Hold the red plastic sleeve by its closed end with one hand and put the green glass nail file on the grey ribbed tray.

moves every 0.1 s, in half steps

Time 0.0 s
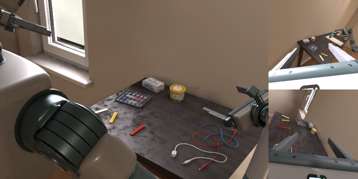C527 R576624482468529590583462541128e554661375 L416603582595531497510460409128e311629525

R500498498 L500498498
R498500500 L509502493
R494502503 L521508488502498502500
R487506511498498500500 L546520481502494504500
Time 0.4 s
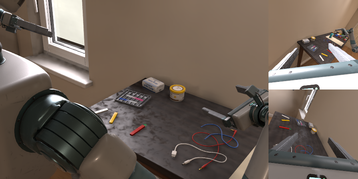C527 R575624483468529590583462542128e554661375 L418604581595531498511461409128e311629526

R482510516496496500500 L571532473503492508500
R475514524494494499500 L594544466503488510500
R469518531492492499500 L605550461503486512500
R462522536490490501500 L607552459502484514500
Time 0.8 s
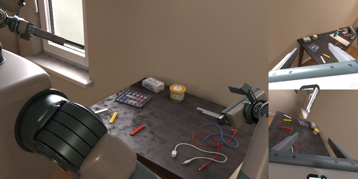C527 R570627487465533588581463546128e554661378 L435612575592538505520463409128e311626527

R462522538490488501500 L601550459504484515500e510440537
R460524540488486501495 L595548458504484515486e534472544
R457526544488486499500 L593548456504484515500e567522549
R455526545486484499486 L596550452504482515487e597560553
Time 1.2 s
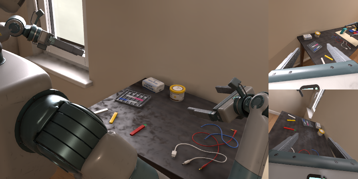C527 R563632495457539582577467555111e555660385 L452621568587547515533467411102e316620534

R453526547484484498500 L596550450504480515500
R453526545484482500487 L596550448504480517487
R453526545484482500500 L595548444504480517500
R455526545484482498488 L591548441504480517489
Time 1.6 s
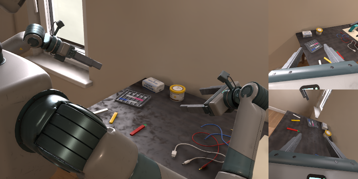C527 R555637504449547572570474567086e556657395 L469631559580554526546474415078e338634543

R455526545482484498500 L585546439504482517500
R455526545482484498487 L577546438504482517489
R453526545482482500500 L571546437504484517500
R453526543484482500487 L565546437504484517490
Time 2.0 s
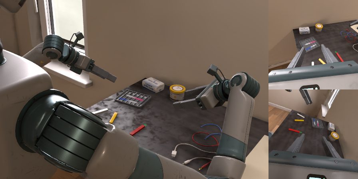C527 R547642512442554561562481576060e557653406 L483640549570561536557481420057e366646546

R453528543484482498500 L561544434504484515500
R453528543484484498488 L556544432504484515490e630526484
R453528543484484498500 L552542429502486514500e617502493
R453530541484486498489 L546540428502486514491e604480505
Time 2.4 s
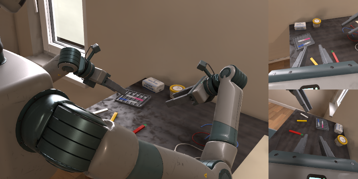C527 R539647520436560549553489584037e555649417 L493648537561566544566488426038e389651544

R453532541486486499500 L540540428503486512500e600468507
R453532541486486499500 L534540425503488512500e598462506
R453532541488486499500 L529542419503488512500e600456503
R456532539488488499500 L526542412501488512500e604450501
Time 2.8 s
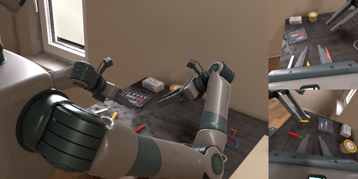C527 R531654528433564537546496589036e551646428 L499655524552569550573494431038e407644544

R458532536490490499500 L520542408501488510500e611434498
R463530530492492499500 L514540405501490510497e616406502
R467524525 L506536408501492508497e614388502
R474520519 L499530419499494508500e603394493
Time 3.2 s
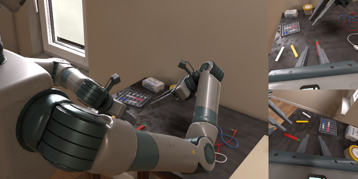C527 R526659533431565531541500591036e547644436 L502662509546571553576499435035e428630544

R480514514 L495524435e578424486
R487508509 L495518453e550454487
L495510473498500502500e525478491
R496500502
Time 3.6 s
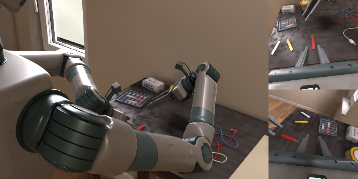C527 R523661535431565531542500591036e546645437 L502666500544572554577500437035e440619541

hold
hold
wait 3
R498496498 L498496498
L498496496
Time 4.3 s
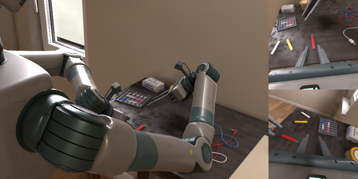C527 R523661535431565532542500591036e545645437 L502665500544572554577500437035e440619541

R496496498
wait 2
R498498498
L498500500
L502504504e495488508
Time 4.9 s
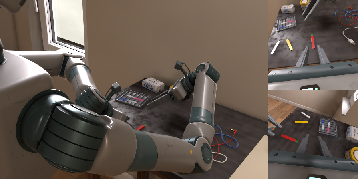C527 R523661535431565532542500591036e546645437 L502665499544572553577500437035e440619541

L509512513500502500494e493478511
L514520520e495466513
L520526524e494462515
L518522522e499462510
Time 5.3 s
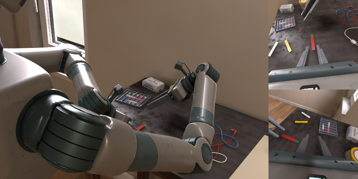C527 R523661535431565532542500591036e546645437 L504669502544572553577500436029e440615543

L512516515500500500500e501466508
L505510509e499478506
L502504502500500500497
L498500500500500500497
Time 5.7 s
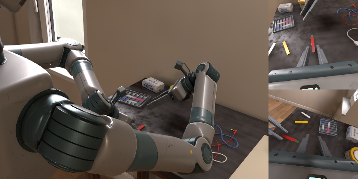C527 R523661535431565532542500591036e546645437 L506671505544572554577500436028e440610544

L498498500
L498498500500500500483
hold
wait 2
L498498498500500500495
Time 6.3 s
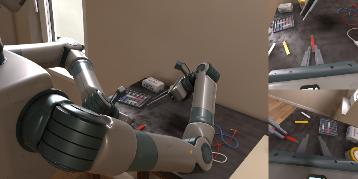C527 R523661535431565532542500591036e546645437 L506671505544572554577500436013e440610544

hold
hold
Le494510501
Le484538500
Le476560499
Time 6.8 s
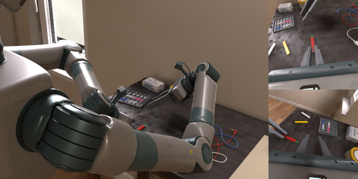C527 R523661535431565532542500591036e545645437 L506671504544572553577500436013e440612544

Le470576495
Le471578491
Le471578487
Le472578483
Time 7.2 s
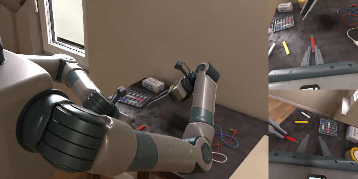C527 R523661535431565532542500591036e546645437 L506671504544572553577500436013e435625542

L500494500e478564484
L500482500502504498500e488520497
L500470502502508498500e496468518
L499462512500518498500e481424544
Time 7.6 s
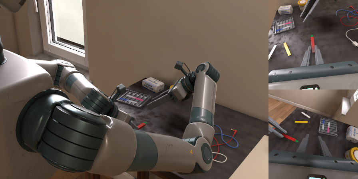C527 R523661535431565532542500591036e546645437 L506668505546572552575500434013e433631541

L497464526500528500500e457400564
L494474540498538500500e422400572
L493486548498544502500e394418571
L493494550498546500500
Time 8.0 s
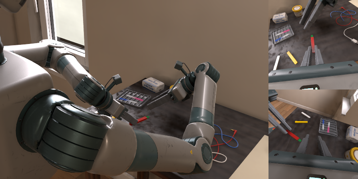C527 R523661535431565532542500591036e546645437 L506664511555572543561501421013e422614552

L495496548498546500500e368468550
L495498546498546500500e371476538
L495498544500548500500e378470531
L496498542500548500500
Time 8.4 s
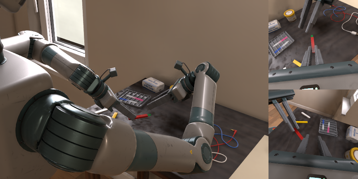C527 R523661535431565532542500591036e546645437 L505665520565572523533501406013e401608560

L496498542498548500500
L494498542498546500500
L494498542498546498500e429448508
L494498542498546498500e445440506
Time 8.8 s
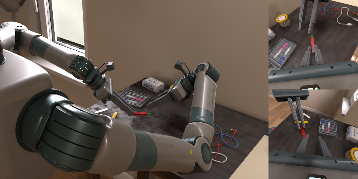C527 R523661535431565532542500591036e546645437 L504665528569572503505500400013e385601563

L495496544500546498500e465430504
L496494542500542500500e483426504
Re499496506 L496496540500538500500e500428500
Re499496506 L496496538500534500500e506444501
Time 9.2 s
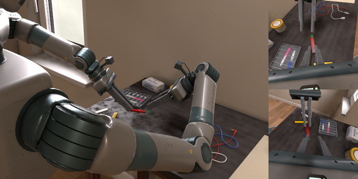C527 R523661535431565532542500591036e546645437 L503665535568572485480499402013e379588563

Re500498504 L496496540500530500500e504476500
L496496540502528500500e498514500
L496496534500526500500e494536501
L497498528500524498500
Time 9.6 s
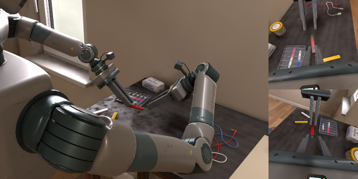C527 R523661535431565532542500591036e546645437 L503664543564572474464499407013e379587563

L496496518500516498500
hold
hold
L500498498
hold
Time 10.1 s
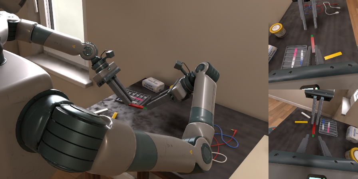C527 R523661535431565532542500591036e546645437 L502664545563572471459500409013e378591563

hold
hold
R490502501
R481508506500500500491
R471514511
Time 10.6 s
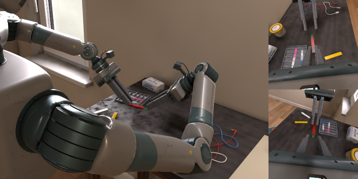C527 R521661536431565532542500591036e545646437 L502664545563572471459500409013e378591563

R466516512500502498488
R471514511
R477510506 L500496498500502500500
R488504503500500500500
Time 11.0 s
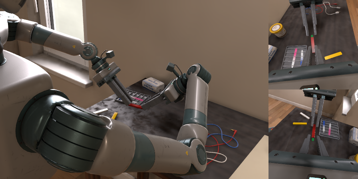C527 R516664538432566532542500591024e542648438 L502664545563572471459500409013e378591563

hold
hold
hold
R500496496500500500483
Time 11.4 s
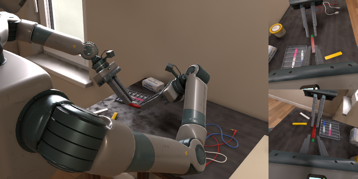C527 R516665538432566532542500591024e542648439 L502664545563572471458500409013e378591563

hold
hold
R500498498502500500497
hold
R500498498500500500497
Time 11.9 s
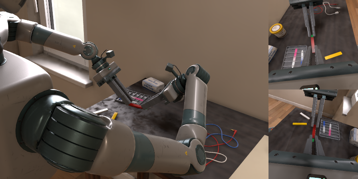C527 R516664538432566532542500591009e542648439 L502664545563572471458500409013e378591563

R500498498500500500497
R500498498500500500497
R500498498500500500497
R500498498500500500497
R502496496500500500497
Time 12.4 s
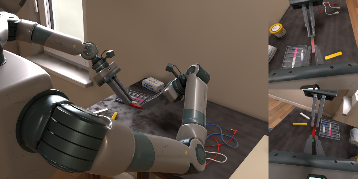C527 R516665538432566531542500591009e542648439 L502664545563572471458500409013e378591563

R517498490500500500497
R536498480500500500497
R558498470
R570498463
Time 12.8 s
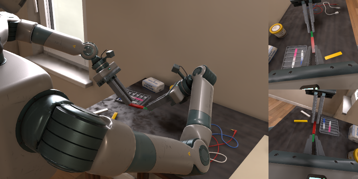C527 R523664535432566531542500591009e544647437 L502664545563572471458500409013e378591563

R577498462500500500497
R574496464500500500497 L502500496
R557496478 L513502489
R533496495500502500500 L526506483500498500500
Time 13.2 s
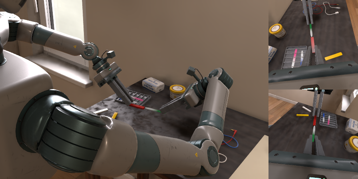C527 R535664530431566532542500591009e549644433 L504665544563572471458500409013e379591563

R503494525500504500500 L528514483
R481490548500506498497 L524520486
R462486574500510498497 L511516491
R452484589500512498497
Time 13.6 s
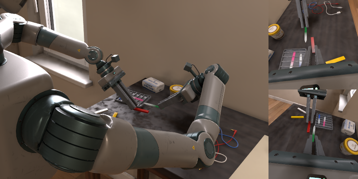C527 R531663540433566534546501589009e547641438 L507668542563572471459500409013e383592563

R447484597502514500497
R449482597502514500500
R452490591502514500497
R457494584502514500497
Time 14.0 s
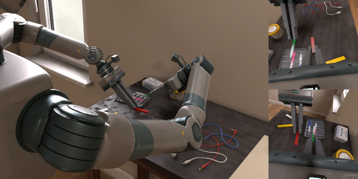C527 R524661555435566539552500586009e540636450 L507668542563572471459500409013e384592563

R459506578500512500497
R462510570500510498497
R468514557500506498497
R478512540502504498497
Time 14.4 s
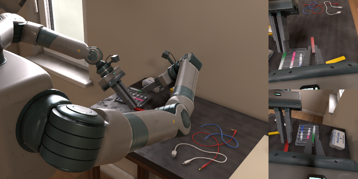C527 R516663569438566542556501583009e532631459 L507668542563572471459500409013e383592563

R488508521502504500497
R495502508 L502498496
hold
hold
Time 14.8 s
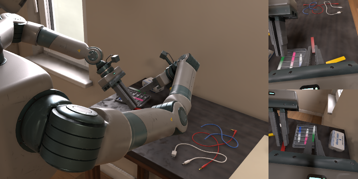C527 R515664571438565544558500582009e530630461 L507668542563572471459500409013e384592563

R500498496500500500497
R500500496500500500497 L498500498
R501510494500498500497 L498506498
R501522492500498500497 L500512498
R501526492500498500497 L500516498
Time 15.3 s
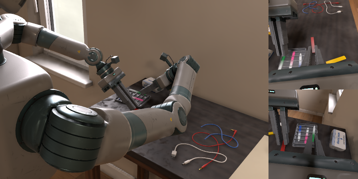C527 R516667571438566543557500582009e530630461 L507669542563572471459500409013e384593563

R501522494500500500497 L500516498
hold
hold
hold
hold
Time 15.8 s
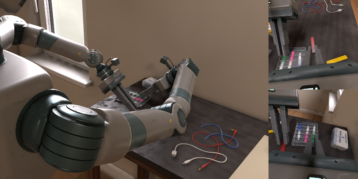C527 R516669571438566543557500582009e530631461 L507671542563572471459500409013e384595563

hold
R501498494
L500498496
hold
hold
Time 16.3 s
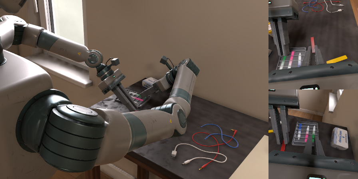C527 R516669570438566543557500582009e530632461 L507671542563572471459500409013e384595563

R500496496500500500507
hold
R500494496
R503484494
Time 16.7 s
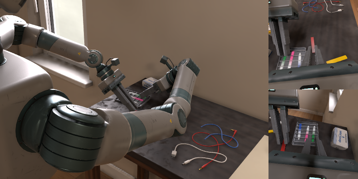C527 R516669570438566543557500582016e530632461 L507671542563572471459500409013e384595563

R509468489500500500510 L500498496502500500511
R520444480
R533426471500500500524
R546416465 L500498498
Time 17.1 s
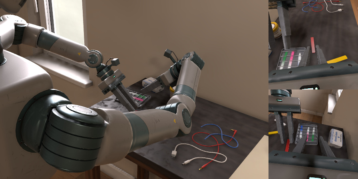C527 R520659567438566543557500582050e533630459 L507671542563572472459500409024e384594563

R552418461500500500510 L500496498
R546432465 L496484500
R533452471 L490468503500500500508
R516472484 L477444508
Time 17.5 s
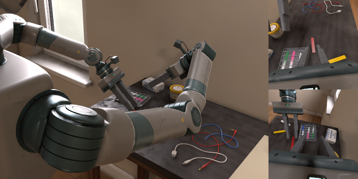C527 R527649563438566543557500582060e539627456 L507669543563572472459500409031e383593563

R507486491 L462428514500500500521e458466501
L449416521e442464498
L441418524500500500508e438466495
L448434519
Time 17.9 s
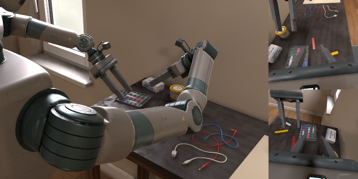C527 R528648562438566543557500582060e540625456 L497654547564572472459501409060e373587563

L462452514
L479474506
L492486501
hold
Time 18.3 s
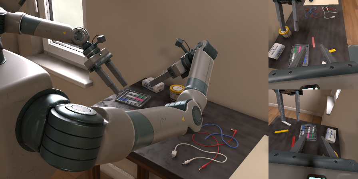C527 R528648562438566543557500582060e540625456 L494650548563572472459500409060e367584562

hold
hold
hold
hold
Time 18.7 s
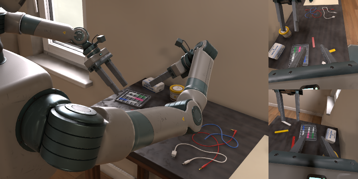C527 R528648562438566543557500582060e540625456 L494650548563572472459500409060e367584562

hold
hold
hold
hold
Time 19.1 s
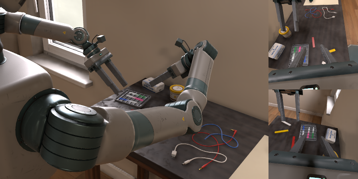C527 R528648562438566543557500582060e540625456 L494650548563572472459500409060e367584562

done
